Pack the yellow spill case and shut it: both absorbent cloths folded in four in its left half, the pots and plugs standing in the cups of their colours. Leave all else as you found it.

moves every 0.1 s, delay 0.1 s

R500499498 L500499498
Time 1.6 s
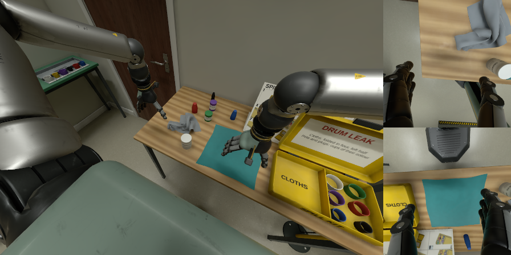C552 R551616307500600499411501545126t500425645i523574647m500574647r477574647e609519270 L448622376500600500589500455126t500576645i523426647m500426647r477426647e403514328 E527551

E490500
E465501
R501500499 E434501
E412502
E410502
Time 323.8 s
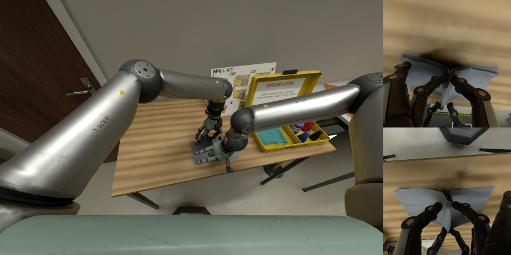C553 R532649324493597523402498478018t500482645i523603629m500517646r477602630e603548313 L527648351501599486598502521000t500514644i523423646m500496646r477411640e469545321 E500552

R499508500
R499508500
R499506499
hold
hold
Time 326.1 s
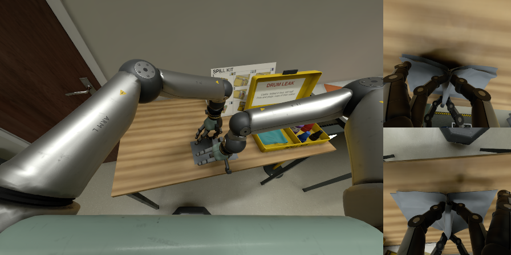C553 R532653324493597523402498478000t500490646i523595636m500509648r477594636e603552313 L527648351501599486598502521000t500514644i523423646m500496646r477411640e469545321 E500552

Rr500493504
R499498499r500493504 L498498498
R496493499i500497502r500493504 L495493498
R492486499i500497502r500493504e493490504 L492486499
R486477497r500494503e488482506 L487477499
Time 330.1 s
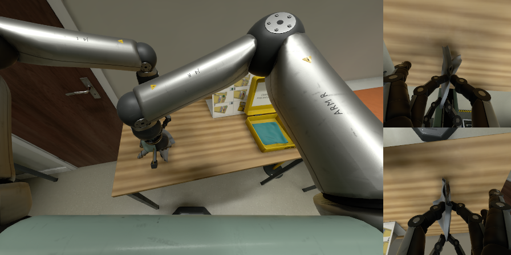C553 R467624321494597524402498482000t500490646i523586642m500509648r477577645e536525318 L463619348501599486599502517000t500514644i523423646m500496646r477411640e409520313 E500552

hold
hold
hold
B500498500
B502492501
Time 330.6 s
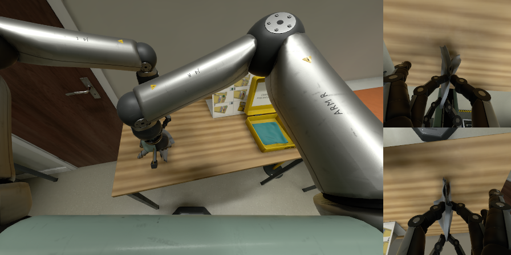C553 R467624321494597524402498482000t500490646i523586642m500509648r477577645e537525318 L463619348501599486599502517000t500514644i523423646m500496646r477411640e410520313 E500552

B503483501
B505474501
B506466501
B507459502
B508453502
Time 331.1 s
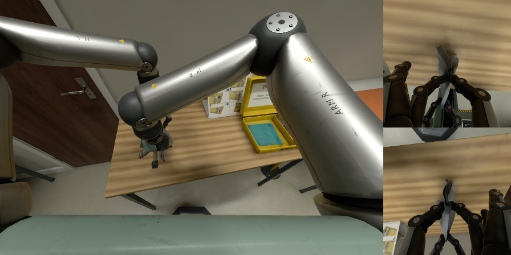C553 R468624321494597524402498482000t500490646i523586642m500509648r477577645e540525319 L464619348501599486599502517000t500514644i523423646m500496646r477411640e413520314 E500552

B509448503
B511442503
B512437503
B512435503
B511434503
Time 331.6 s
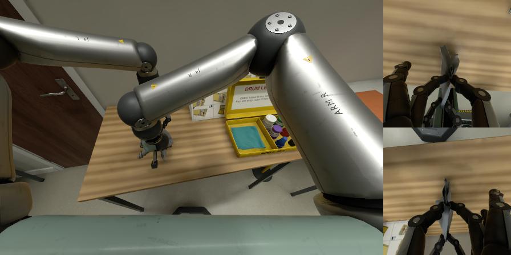C553 R468624321494597524402498482000t500490646i523586642m500509648r477577645e541525319 L464619348501599486599501517000t500514644i523423646m500496646r477411640e414520314 E500552

B512431503
B512432503
B512432503
B512436503
B512438503
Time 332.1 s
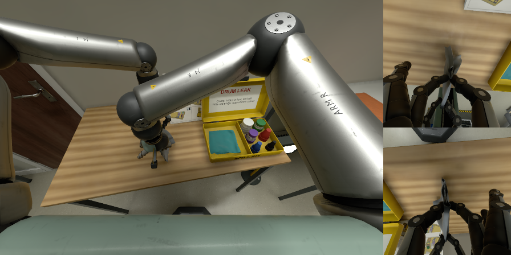C553 R467624321494597524402498482000t500490646i523586642m500509648r477577645e539525319 L463619348501599486599502517000t500514644i523423646m500496646r477411640e412520314 E500552

B511442503
B509447503
B508454502
B507460502
B506468502
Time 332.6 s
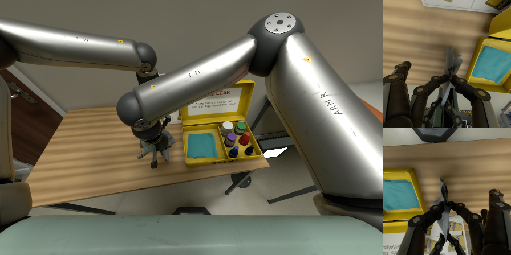C553 R467624321494597524402498482000t500490646i523586642m500509648r477577645e537525318 L463619348500599486599502517000t500514644i523423646m500496646r477411640e410520313 E500552

B504475501
B503483500
B502491500
hold
hold
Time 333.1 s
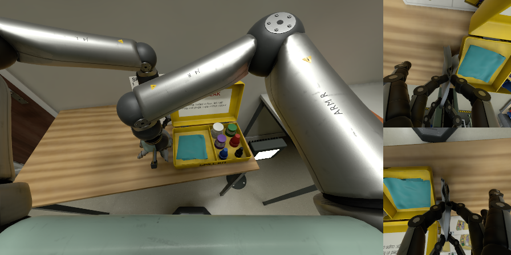C553 R467624321494597524402498482000t500490646i523586642m500509648r477577645e535525318 L463619348500599486599502517000t500514644i523423646m500496646r477411640e408520313 E500552

hold
hold
hold
hold
hold
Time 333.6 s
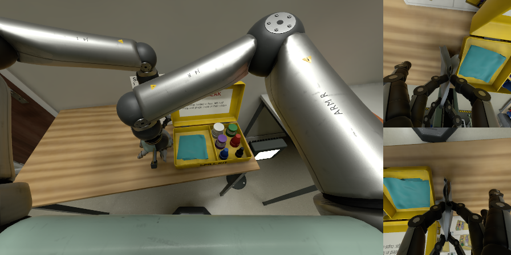C553 R467624321494597524402498482000t500490646i523586642m500509648r477577645e536525318 L463619348501599486599502517000t500514644i523423646m500496646r477411640e410520313 E500552

hold
hold
hold
hold
hold
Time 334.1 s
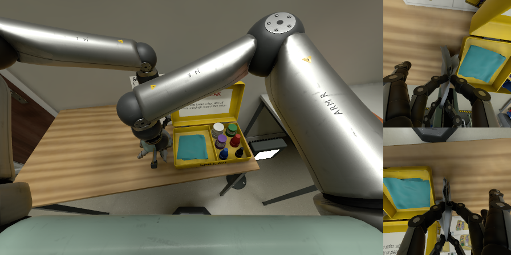C553 R467624321494597524402498482000t500490646i523586642m500509648r477577645e536525318 L463619348501599486599502517000t500514644i523423646m500496646r477411640e410520313 E500552

hold
hold
hold
hold
hold
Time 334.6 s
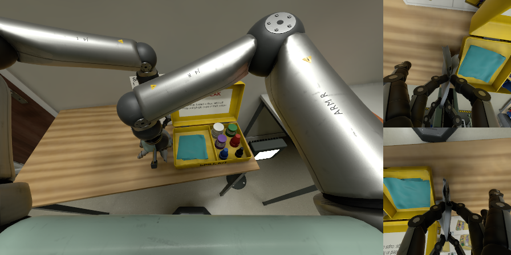C553 R467624321494597524402498482000t500490646i523586642m500509648r477577645e536525318 L463619348501599486599502517000t500514644i523423646m500496646r477411640e409520313 E500552

hold
hold
hold
hold
hold
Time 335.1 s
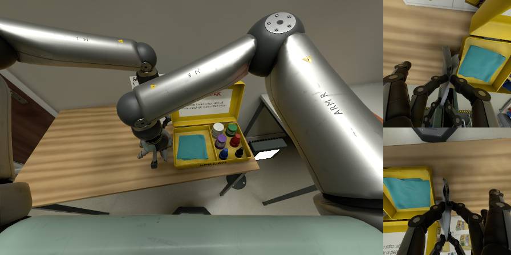C553 R467624321494597524402498482000t500490646i523586642m500509648r477577645e536525318 L463619348501599486599502517000t500514644i523423646m500496646r477411640e409520313 E500552

hold
hold
hold
R505501499 L505501499
R510504500 L510504500
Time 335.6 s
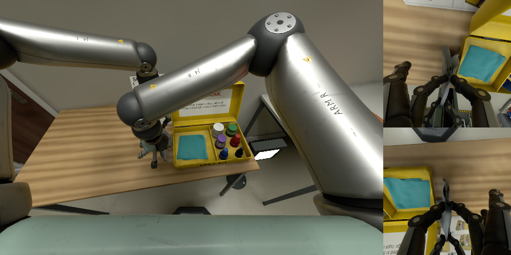C553 R468625321494597524402498482000t500490646i523586642m500509648r477577645e537526318 L464619348501599486599502517000t500514644i523423646m500496646r477411640e410520314 E500552

R517508502 L518508502
R523511503 L525511504
R527513503500501501500 L528514504
R528514503 L529514504500501500500
R527514503 L529514504
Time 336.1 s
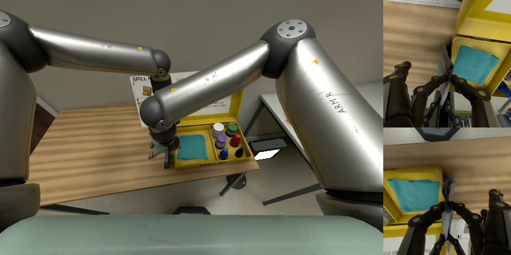C553 R479631322493597524401497483000t500490646i523586642m500509648r477577645e547529321 L476626350500599486599502516000t500514644i523423646m500496646r477411640e421525319 E500552

R527513503 L529514504
R527512504e521504502 L528513505
R527511505e524505502 L529513506
R528510506e527507502 L530512506501500500500
R528511506500501500500e525507501 L529512506
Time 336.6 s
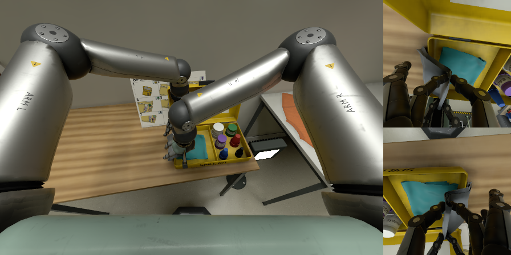C553 R494638326493597523401497483000t500490646i523586642m500509648r477577645e560532323 L492634354500599486599502516000t500514644i523423646m500496646r477411640e436531323 E500552

R527511506 L528513506
R525512505 L526514505
R524515504 L525516504
R523516503 L524518504501500500500
R523516503 L523519503
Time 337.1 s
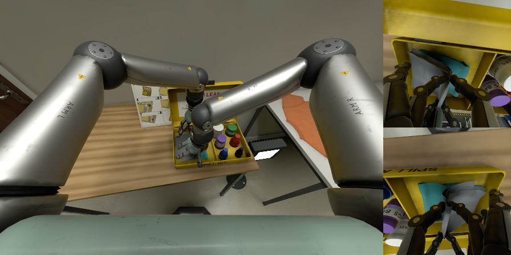C553 R508646328494597523401497484000t500490646i523586642m500509648r477577645e573537323 L506643357500599486599502516000t500514644i523423646m500496646r477411640e452539324 E500552

R521516502 L521518503
R515512502 L515513502
R509507500i500501499m500477488 L509508500i500499499
R504502500t500510495i500504497m500485492r500507497 L504503500t500492497i500493496m500511494r500497497
R500500499t500498498i500509494m500499497r500517491 L500500499500500500500t500500499i500484491m500496498r500492494
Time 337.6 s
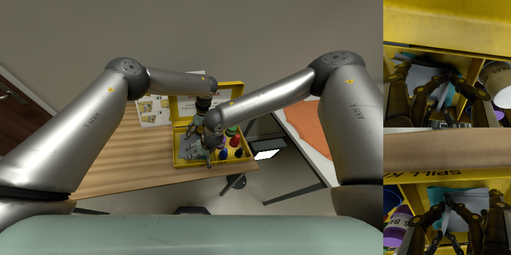C553 R515652330493597523401497484001t500490646i523587641m500509648r477579645e580542322 L514649358500599486599502516000t500514644i523421645m500496646r477411640e461545323 E500552

Rt500490499i500511492m500509499r500515491 Lt500506500i500482490m500486500
Rt500488499i500510492m500511499r500513491 Lt500508501i500486491m500485501r500486488
Rt500489500i500505496m500511500r500510492 Li500488491m500486501r500489491
Rt500495500m500505500r500510492 Lt500504501i500495496m500494501r500491492
Lt500501500i500493494m500499500r500496496
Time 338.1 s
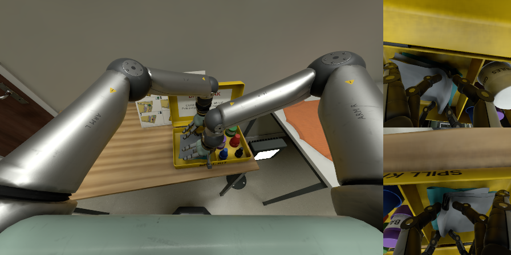C553 R515652330493597523401497484023t500479645i523597634m500520646r477599632e580542322 L514649358500599486599502516023t500521645i523401632m500480646r477400631e461545323 E500552

Ri500504496 Li500497497r500497497
R501497499i500504496r500501499e497497500 L501498499i500498498r500498498
R502495500 L502495499r500498498
R501486500 L501487499r500497498
R500476498 L500476498
